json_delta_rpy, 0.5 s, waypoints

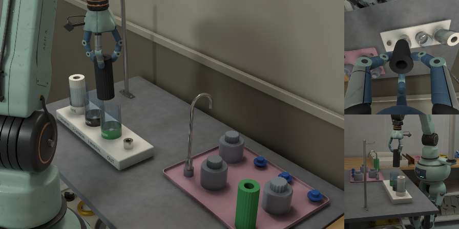R 468 149 1124, 0 -3 -100, 89 46 -2, 44, tips 0 -31 146, 27 15 146, -25 15 146. Base. Camera -549 -625 1647, 77 41 -49, 48 -88 0

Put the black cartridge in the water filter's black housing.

{"arm": {"position": {"x": 52.2, "y": 90.3, "z": -16.5}, "rotation": {"roll": 0.5, "pitch": -0.3, "yaw": 2.8}, "grip": 0.21, "thumb": {"thumb_x": 0.0, "thumb_y": 17.7, "thumb_z": -6.5}, "index": {"index_x": -20.9, "index_y": -12.3, "index_z": -9.3}, "middle": {"middle_x": 21.9, "middle_y": -13.2, "middle_z": -10.5}}, "base": {"forward": 0.1, "left": 0.0, "turn_left": 0.0}}
